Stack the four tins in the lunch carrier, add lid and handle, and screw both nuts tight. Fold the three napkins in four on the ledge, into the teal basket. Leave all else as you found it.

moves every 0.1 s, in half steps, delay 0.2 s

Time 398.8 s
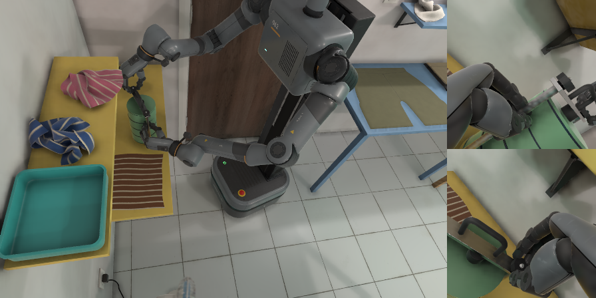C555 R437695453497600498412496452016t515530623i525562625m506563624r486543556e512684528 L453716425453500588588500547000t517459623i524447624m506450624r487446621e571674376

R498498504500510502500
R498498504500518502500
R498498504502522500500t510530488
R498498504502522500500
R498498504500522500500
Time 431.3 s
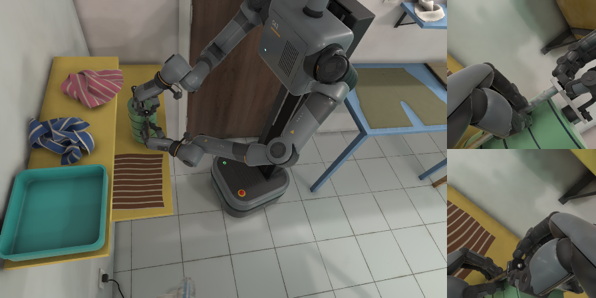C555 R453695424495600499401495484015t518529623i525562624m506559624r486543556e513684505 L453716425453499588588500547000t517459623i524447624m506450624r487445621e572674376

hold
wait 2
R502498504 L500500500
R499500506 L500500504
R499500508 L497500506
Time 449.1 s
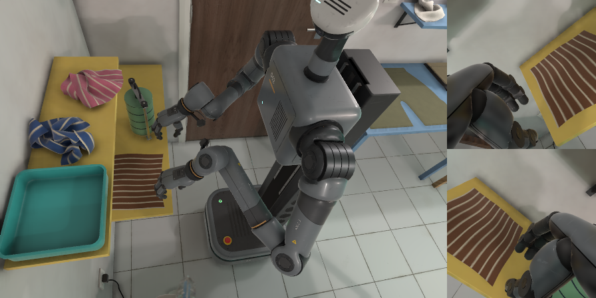C555 R474709410496600499402496482040t517519623i526575624m506575624r487540566e552691482 L484709355496600499598504518038t517481623i526426625m506427625r485426621e572688299

hold
B500500500
Lt500504501i501494501m500497500r500502500
Lt500514502i502483502m500488501r501515493
Lt500522501i502477501m500477501r502529477
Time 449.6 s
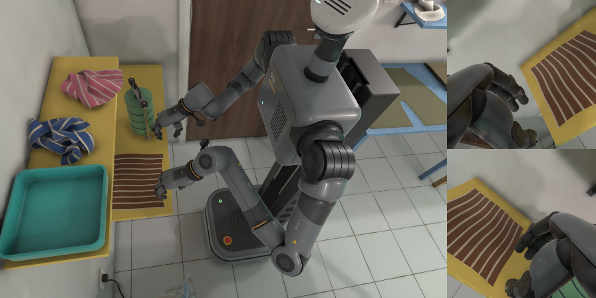C555 R474709409496600499402496482040t517519623i526575624m506575624r487540566e551691482 L484709355496600499598504518039t517482624i526425625m506426625r485426621e572688299

Lt501524498i502475497m500472500r502530458
Lt500519497m500478499r501518457
Lt500511497r500505471
Lm500496499r500501490
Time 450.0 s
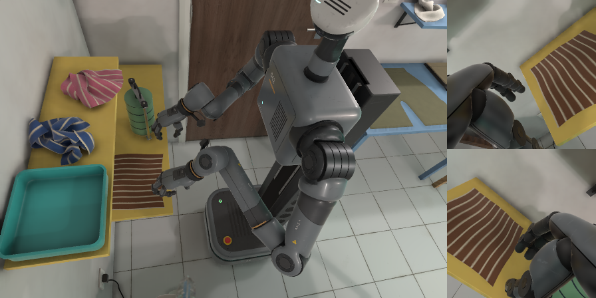C555 R474709409496600499402496482040t517519623i526575624m506575624r487540566e552691482 L484709355496600499598504518094t517507623i529397624m506397626r487460580e572688299

Li500499500r500500496
hold
hold
R474516499t500503500i500497500m500497500 L474516499t500489502i499509502m500504500
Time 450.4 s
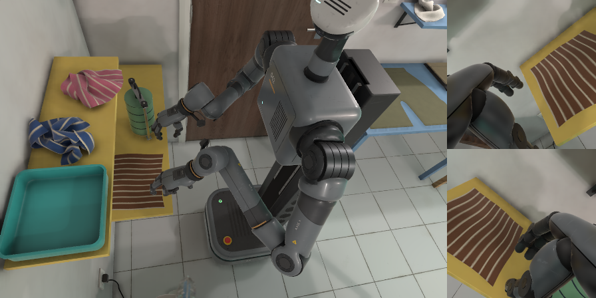C555 R474709409496600499402496482040t517519623i526575624m506575624r487540566e552691482 L484709355496600499598504518096t517513622i529393623m506393625r487460567e572688299

R450532497t500506499i500498500 L448532499t500483502i499512502m500510500
R436540496t500501500m500499500 L434540497t500483502i499511501m500512500
R436542498t500505500i500498500m500498500 L434540497t500488500i499510499m500512500
R440540498t501513498i499493499m500493498r500500498 L436540500t500489500i499509499m500512500
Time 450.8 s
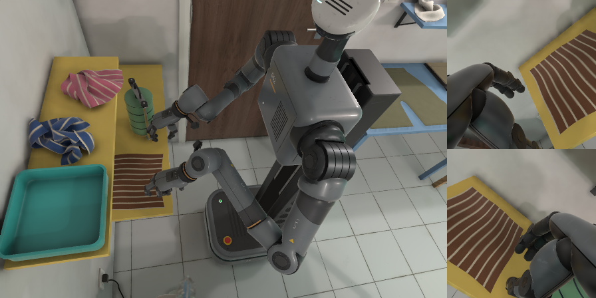C555 R466714409496600500402496482034t517522623i526573624m506572624r487540566e547692480 L475714355496600499598504518077t517498624i528405625m506402625r487460567e567689301

R442538498t500501500i500499500m500499500r500499500 L438540500t500487500i499510500m500512500
R440538496t500496501r500500501 L440538500t500487500i499512500m500512500
R438540496500500502500i500503501 L438540500i499512500m500512500e460494514
R440540498 L436540498t500498500i499510500m500511500
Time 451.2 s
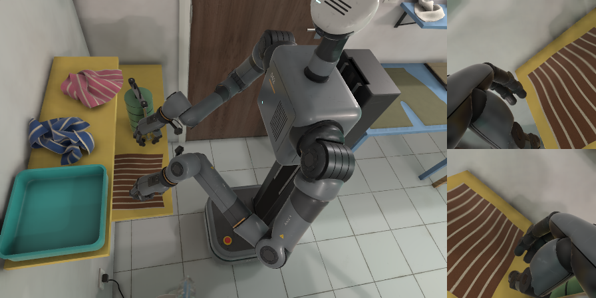C555 R453723408496600500402496482028t517526623i526570624m506570624r487540566e540692476 L462723354496600499598504518049t517483624i527418625m506417625r487460567e559689305

R440538498 L438538498t500498500m500505500
R444532496t500499500m500501500 L442532498t500499500i500501500
R448524495 L444526496t501489498i500505499m500505499r500499498
R448522495e464490482 L444522494t500498499i500502499m500502499r500499500
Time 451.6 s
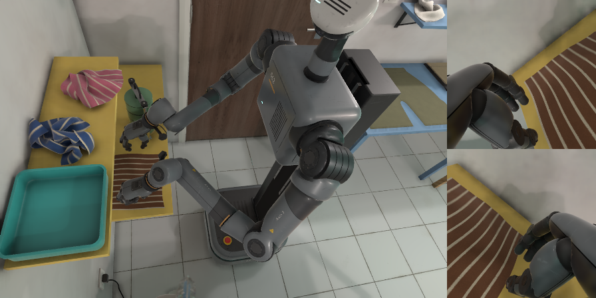C555 R440731407496600500402496482032t517522624i526572625m506571624r487540567e533691471 L448731354496600499598504518036t517479624i526428625m506426625r487460567e550687309

R448522495e462490482 L446522495t500501500i500501500m500501500
R448522495e464490478 L446524497i500498501r500500501
R448522495 L446522497
R448520495 L446520495
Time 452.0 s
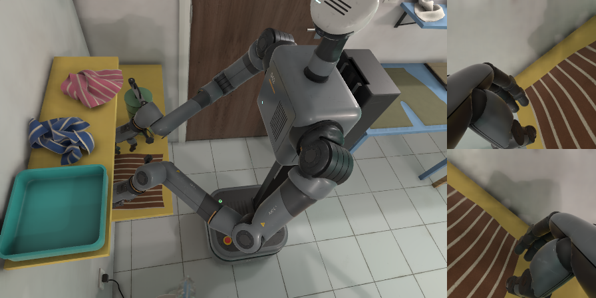C555 R429736405496600500402496482033t517522624i526572625m506572624r487540567e525689467 L436736352496600499598504518032t517477623i526429625m506428624r487459567e542685313

R452520497 L448522495
R462516496 L460518496
R472512497 L472512497
R478510498 L478510498
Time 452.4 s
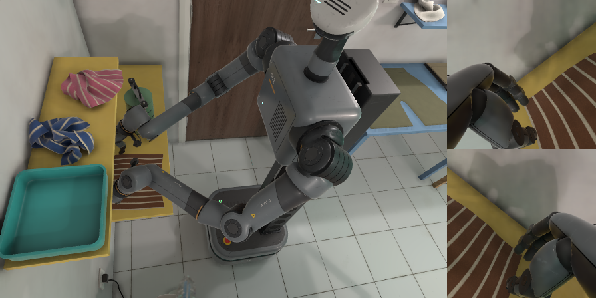C555 R419741404496600499402496482033t517522624i526572625m506572624r487540567e518686461 L426741351496600499598504518033t517478624i526428625m506428625r487459567e534682319

R478510498 L478510500
R478512498 L476512498
R480510500 L478510498
R488506501 L488506499
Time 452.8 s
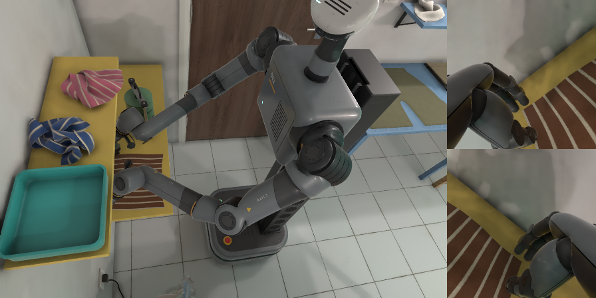C555 R414743404496600499402496481033t517522624i526572625m506572624r487540567e514684457 L421743351496600499598504518033t517478624i526428625m506428625r487459567e530680323

R496500500
hold
hold
L500500500
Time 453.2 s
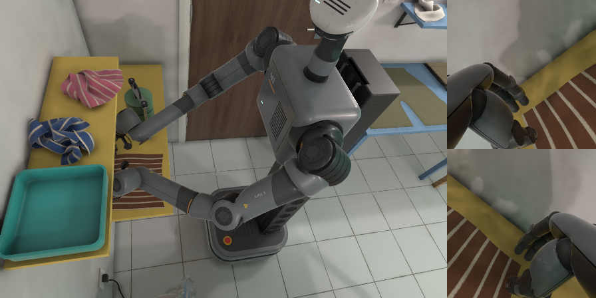C555 R412744404496600499402496482033t517522624i526572625m506572624r487540567e513684456 L419744350496600499598505518033t517478624i526428625m506428625r487459567e528679324

hold
hold
R504506500 L502504502
R506512501 L502510502
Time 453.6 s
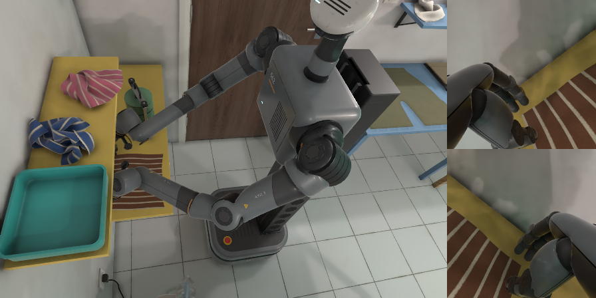C555 R412744404496600499402496482033t517522624i526572625m506572624r487540567e513684456 L419744350496600499598505518033t517478624i526428625m506428625r487459567e528679324

R506516501500502502500 L502514502502498500500
R506516501 L502512500
R504512500 L504510500
R502506500 L504508500
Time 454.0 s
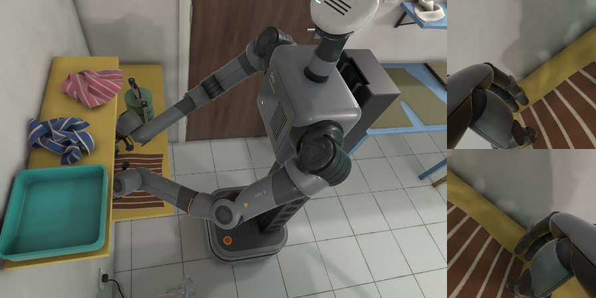C555 R413747404495600499402495482033t517522624i526572625m506572624r487540567e515685455 L419746351495600500598505519033t517478624i526428625m506428625r487459567e528679326

R502504500 L502508500
R502504500 L500506500
R500504500 L500504500
R500504500 L500504500
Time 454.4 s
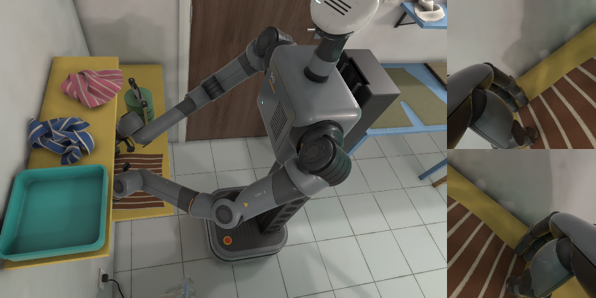C555 R414748404495600499402495482033t517522624i526572625m506572624r487540567e515685455 L420748351495600500598505519033t517478624i526428625m506428625r487459567e529679326

hold
hold
R500502500
hold
Lt500501500
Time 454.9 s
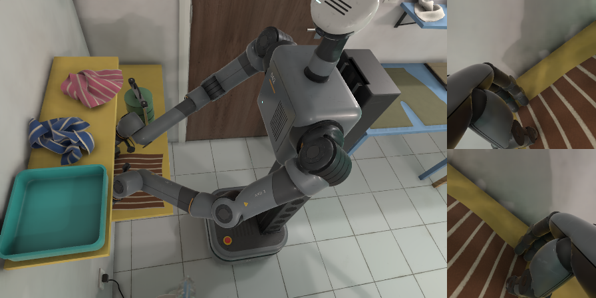C555 R414749404495600499402495482033t517522624i526572625m506572624r487540567e515685455 L420748351496600500598504519033t517478623i526428625m506428625r487459567e529679326

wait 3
Rt500505500i500495500m500496500 Lt500496500i499507499m500505500
hold
Rt500505500i499495500m500496500 Lt500496500m500505500
Rt500504500i499494500m500495500 Lt500496500i500504500m500505500
Rt500504500i499495500 Lt500496500i500503500m500505500
Rt500504500i499494500m500495500 Lt500496500i500503500m500505500
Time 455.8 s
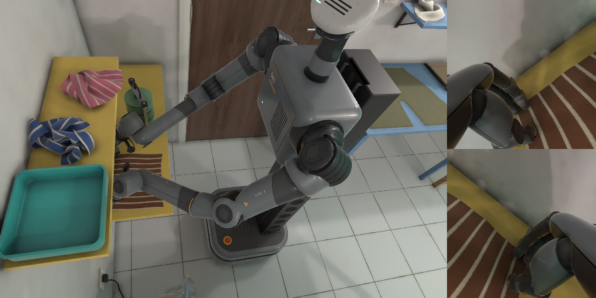C555 R414749404495600499402495482024t517527624i525566625m506568624r487540567e515685455 L420748351496600500598504519024t517475623i525435624m506433625r487459567e529679326

Rt500504500i499494500m500495500 Lt500496500i500504500m500505500
Rt500504500i499494500m500495500 Lt500495500m500505500
Rt500505500i499494500m500495500 Lt500495500i500504500m500505500
Rt500505500i499494500m500495500 Lt500495500i500504500m500505500
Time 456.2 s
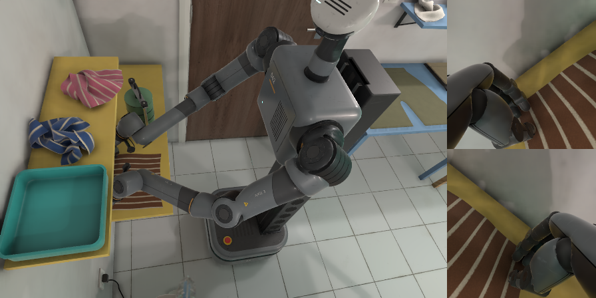C555 R414749404495600499402495482011t517532624i524558625m506561624r487540567e515685455 L420748351496600500598504519013t517470624i525440624m506441625r487459567e529679326

Rt500505500i499493499m500495500 Lt500495500i500504500m500505500
Rt500505500i499493499m500495500 Lt500495500i500504500m500506500
Rt500505500m500495500 Lt500494500i500504500m500506500
R500502500t500505500m500495500 Lt500494500i500505500m500506500
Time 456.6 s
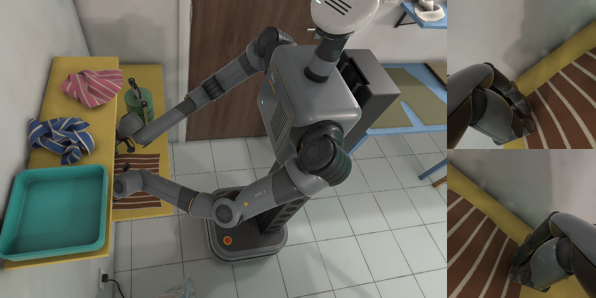C555 R414749404495600499402495482000t517537624i524550625m506555625r487540567e515685455 L420748351496600500598504519003t517465624i524444624m506447625r487459567e529679326

Rt500506499m500495500 Lt500494499i500505500
Rt500508499m500496500 Lt500494499i500505499
Rt501506498m500498499 Lt500493499i500505499
Rt502516494i499492497m500494496r500500498
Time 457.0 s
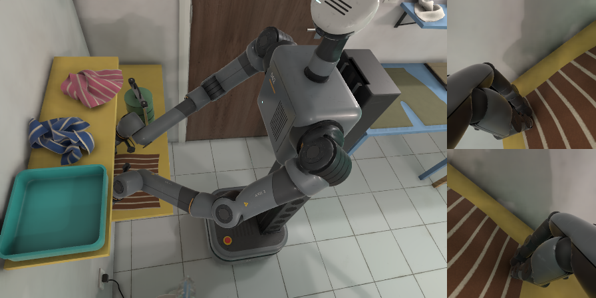C555 R414749404495600499402495482000t516539624i524551625m506550625r487540567e515685455 L420748351495600500598505519000t517461624i524448625m506452625r487459567e529679326

Rt503526489i499486494m500489493r500500497 Lt500494499i500501500m500502499
Rt504532485i499482492m500486492r500500497 Lt502486495i499508497m500507496r500500498
Rr500500497 Lt503475489i499513495m500512493r500500497
Rr500500497 Lt505468484i499517492m500515490
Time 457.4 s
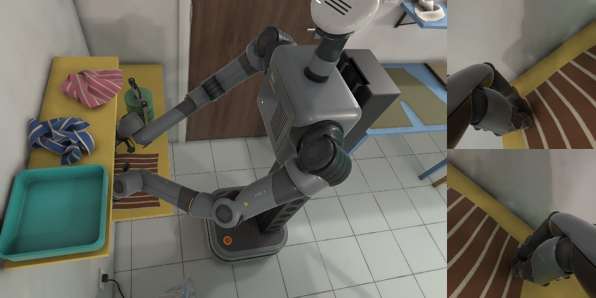C555 R414749404495600499402495482000t516543623i524551625m506548624r487541565e515685455 L420748351495600500598505519000t516460625i524449625m506452625r487459567e529679326

Rr500500497 L500502500m500514491r500500497
Rr500500497 Lr500500497
Rr500500497 Lr500500497
Lr500500497
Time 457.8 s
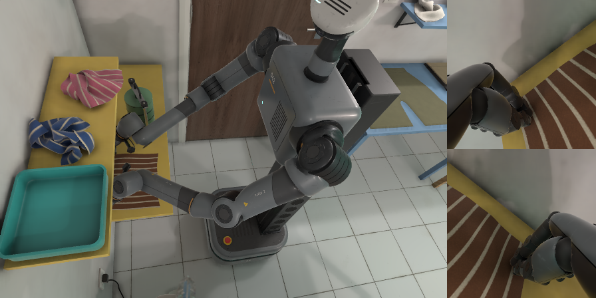C555 R414749404495600499402495482000t516544623i524551625m506547624r487541561e515685455 L420749351495600500598505519000t516456623i524449625m506454624r487459563e529679326

Rr500501498 Lr500500497
Rr500501498
Lr500499498
Rr500501499 Lr500499498
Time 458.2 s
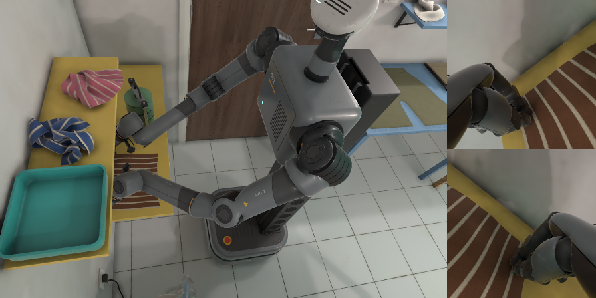C555 R414749404495600499402495482000t516544623i524551625m506547624r487542557e515685455 L420749351495600500598505519000t516456623i524449625m506454624r487459558e529679326

Rr500501499
Lr500499499
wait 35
L500502498
hold
hold
hold
hold
hold
hold
hold
hold
hold
hold
hold
hold
hold
hold
hold
hold
hold
hold
hold
hold
R498496500t505528486m500488492 L500498500t504472486i499516493m500512492
R498494500500500498500t503517492i500494498m500497496r500499502 L498496500500500498500t503483492i499508496m500503496r500500502
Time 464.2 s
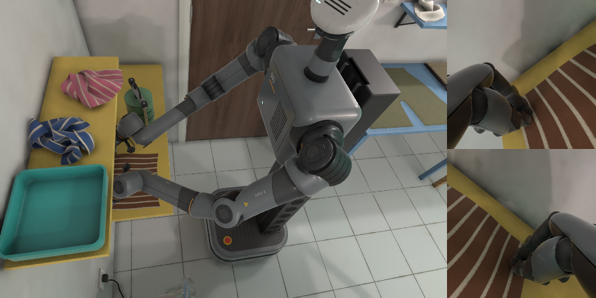C555 R414749404495600499402495482000t516544623i524551625m506547624r486543556e515685455 L420749351495600500598505519000t517456623i524449625m506454624r486458557e529680326

R498492500t501493500i501509500m500510500r500499505 L498492500t501506499i501492501m500487500r500502506
R496492498t501481500i502521499m500522502r500500507 L496490502t500522501i502479500m500473503r500501507
R494492497500500498500t501482501i502519500m500523502r500500507 L496492500t500522501m500480501
R492494499t500481501i501513500r500499505 L492496499500500498500t500519501m500485500r500501505
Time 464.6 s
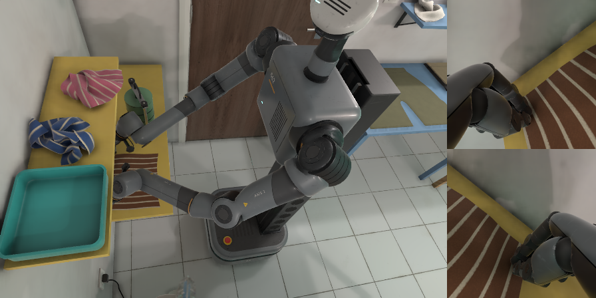C555 R413748404496600499402496482000t517542623i524555625m506553623r487541560e515685455 L420748351496600500598504519000t517458622i524445625m506447623r487459561e528679326

R492498499i501506500m500507499r500498504 L490498499t500508500i501494499m500494499
R492500499r500499502 L490496501
R492496497500500498500 L492496501
R492496497 L492496499
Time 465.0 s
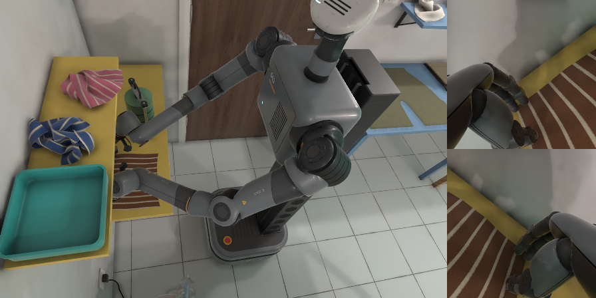C555 R412747403497600500402497482036t517520624i526573625m506573624r487540567e513684454 L418747350497600500598503519036t517480624i526427625m506427625r487460567e526678327

R492496497 L492498499500500498500
R492498499 L492498499
R494498499
hold
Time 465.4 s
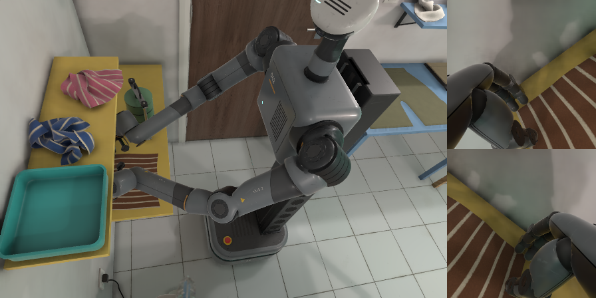C555 R410746403498600500402498482038t517520624i526574625m506574624r487540567e511682452 L416746350498600500598502519037t517480624i526426624m506426625r487460567e524676329

hold
hold
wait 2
R502504500500498498500 L504502500
R504510498 L508506501500502500500
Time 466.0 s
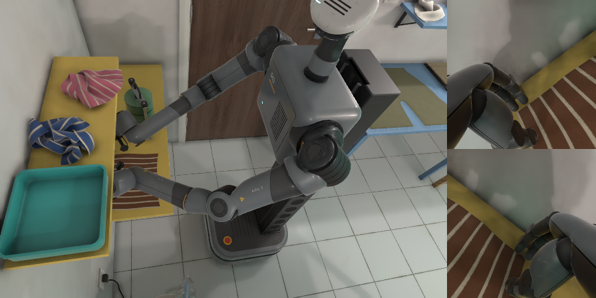C555 R410746403498600500402498482038t517520624i526574625m506574624r487540567e511682452 L416746350498600500598502519037t517480624i526426624m506426625r487460567e524676329

R502510498 L512508501
R502508498 L512508501
R500504500 L506506501
R502506500 L502506502
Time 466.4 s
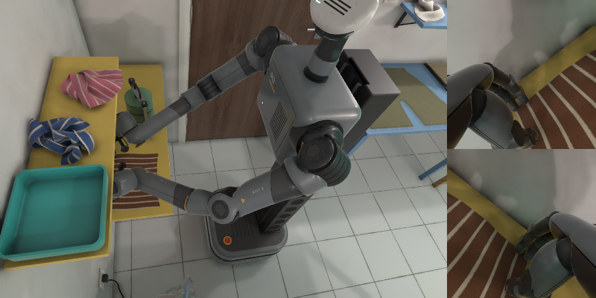C555 R410748403499600500402499482038t517520624i526574625m506574624r487540567e511682452 L418748351498600500598502518037t517480624i526426624m506426625r487460567e526677328

R500506500 L500506502
L500506500
R500504500
hold
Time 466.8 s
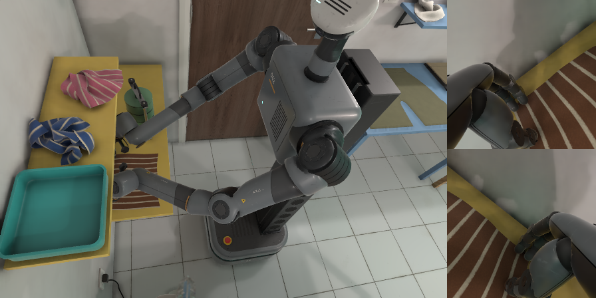C555 R410749403499600500402499482038t517520624i526574625m506574624r487540567e511682451 L418748351498600500598502518037t516480624i526426624m506426625r487460567e526677329

Rt500500499
hold
Lt501501500
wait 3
R500504502t500501501
hold
hold
Rt500504500i499494500m500496500 Lt500495500i500504500m500505500
R498506500t500505500
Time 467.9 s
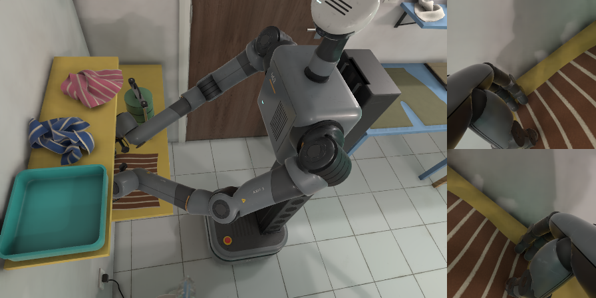C555 R410749403499600500402499482037t517520624i526574625m506574624r487540567e511682451 L418748351498600500598502518037t517480624i526426624m506426625r487460567e526677329

Rt500505500i499494500m500496501 Li500504500m500505500
Rt500505500i499494500m500496501 Lt500495500i500504500m500505500
Rt500506500i499494500m500495500 Li500504500m500505500
Ri499493500m500494500 Lt500495500i500504500m500505500
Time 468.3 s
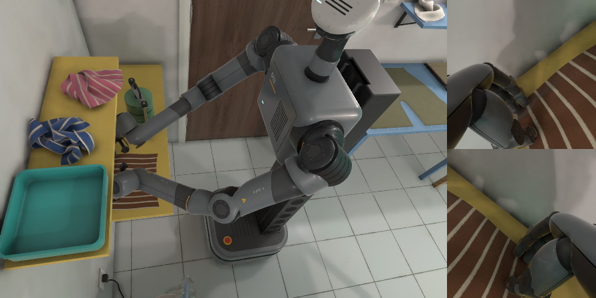C555 R410749403499600500402499482028t517523624i525566625m506569625r487540567e511682451 L418748351498600500598502518028t516476624i526431624m506432625r487460567e526677329

Rt500506500i499493500m500494500 Lt500495500i500504500m500506500
Rt500506500i499493500m500494500 Lt500495500i500504500m500505500
Rt500507499i499493499m500494499 Lt501494500i500504500m500506500
Rt501507499i499493499m500494499 Lt501494500i500504500m500506500
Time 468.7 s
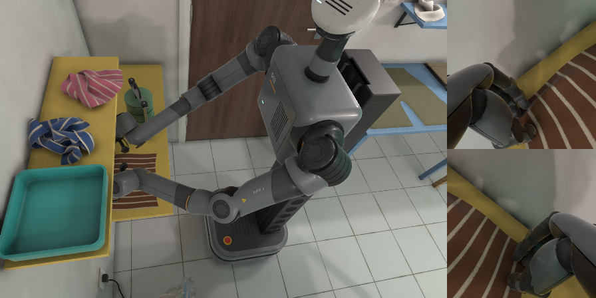C555 R410749403499600500402499482015t516528624i524558625m506562625r487540567e511682451 L418748351498600500598502518018t516472624i525436624m506439625r487460567e526677329

Rt501507500i499494500m500495500 Lt501493499i500504500m500506499
Ri500495500m500496500 Lt500493499i500504500m500506499
Rt500505500i500496499m500495500 Lt500494500i500505500m500505500
Rt500507499m500495500 Lt500495500i500505500m500504500
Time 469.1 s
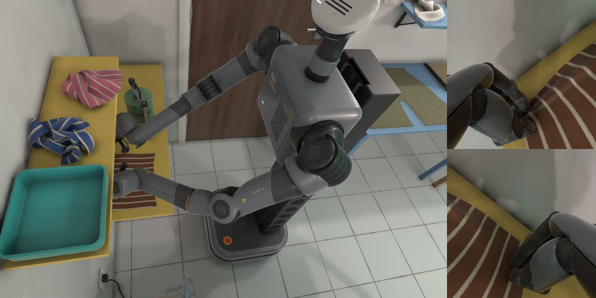C555 R410749402499600500402499482002t517534624i524551625m506555625r487540567e511682451 L418749351498600500598502518006t517466624i525441625m506446624r487460567e526677329

Rt500507499m500495500 Lt500495500i500505500m500505500
Rt500508499m500495500 Lt500493500i500505500
Rt501508499 Li499505500
Rt501509499 Lt500491499i499506499
